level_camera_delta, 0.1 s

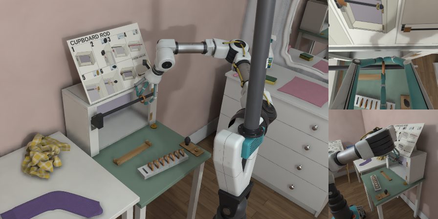R -67 869 1464, -39 86 32, 90 29 33, 29, tips 0 -7 199, 6 3 200, -43 25 199. Base. Camera 1133, 4 54 84, 100 -7 0

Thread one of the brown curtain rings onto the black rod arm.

R459499452499499500485t500503499i495499498m508495499 B500500500
